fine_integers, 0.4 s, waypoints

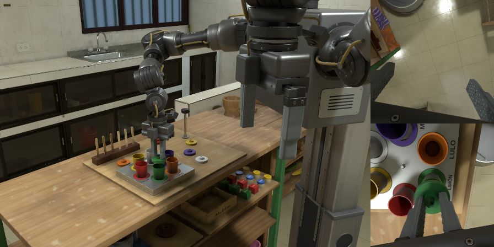R 400 -289 135, 0 0 -100, -71 71 0, 22. L 380 422 491, 0 0 -100, 0 100 0, 110. Base. Camera 618 836 677, -26 -90 -35, -96 27 0
40017,-28927,13471,12061,-29003,-62,2210,38027,42220,49065,-2,-31413,-12,11000,0,0,0

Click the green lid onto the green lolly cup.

40174,-28808,13462,12072,-28990,-56,1289,38087,42335,49013,-2,-31410,0,11000,26,-1,1
